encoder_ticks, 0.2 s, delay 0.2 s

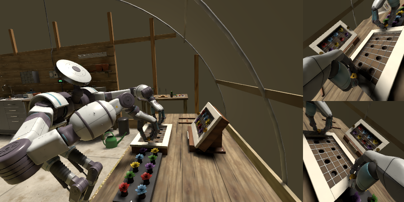R joints 107 55 -58 113 71 -76 25, 751 -196 101, 0 0 -100, 88 47 0, 17, tips 22 39 153, 34 76 154, 9 77 153. L joints 127 52 -86 114 72 -63 36, 751 126 84, 0 0 -100, -87 49 0, 15, tips 21 -39 153, 33 -75 154, 9 -74 154. Torso joints 292. Base. Camera 950 -925 445, -22 96 -18, 98 21 -6
3267,2675,1385,3331,2853,1187,2332,17,22,39,153,34,76,154,9,77,153,3493,2645,1071,3340,2865,1326,2459,15,21,-39,153,33,-75,154,9,-74,154,292,0,0,2048

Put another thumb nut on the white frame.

3267,2676,1385,3331,2853,1187,2332,2,24,64,145,32,65,151,8,64,148,3491,2645,1071,3342,2863,1326,2460,0,24,-64,144,31,-62,149,9,-65,150,292,0,0,2048
